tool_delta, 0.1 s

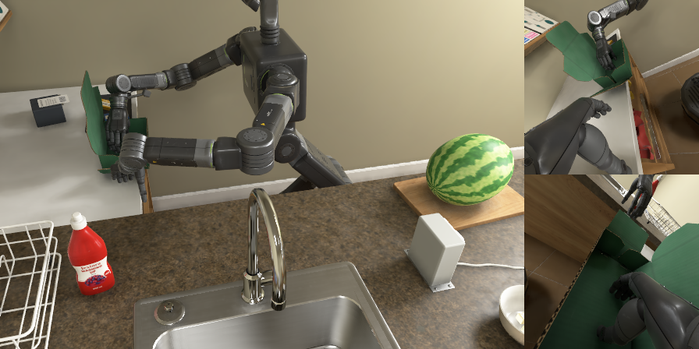R -494 884 1393, -1 100 0, 6 0 -100, 61, tips 14 8 124, 21 86 125, 3 83 125, -12 85 122, -27 87 109. L -359 801 1030, -1 100 1, 57 1 -82, 96, tips 15 12 123, 21 -106 124, 5 -107 125, -13 -107 122, -28 -104 102. Base. Camera 1740, 1 59 81, 100 -2 0

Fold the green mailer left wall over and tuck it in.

R502496515503501500498t501501500i500498500m500500501r500500500l499500500 L499500500500500500500t500500500i500500500m500500500r500499499l500499500 B500500500
